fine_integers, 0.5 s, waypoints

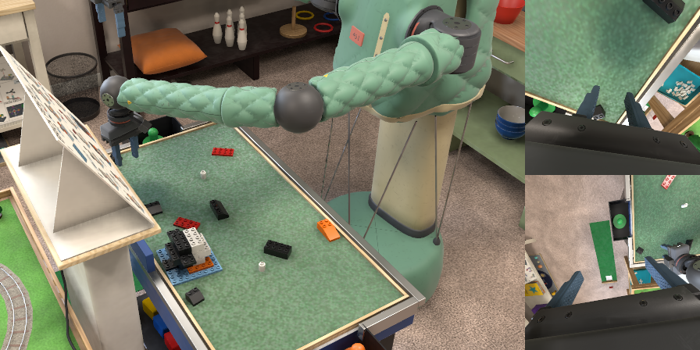R 774 -411 370, 0 0 -100, 0 100 0, 110. L 883 -181 89, 0 0 -100, 99 15 0, 45. Base. Camera 1489 1254 1198, -48 -63 -61, -80 60 1
77439,-41149,36964,0,-31394,-2,11000,88311,-18065,8916,-20526,-23780,21,4537,0,0,0

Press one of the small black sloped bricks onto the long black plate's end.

77429,-41122,36968,3,-31404,1,11000,87783,-27216,6422,-13555,-28351,-13,4537,-10,2,0
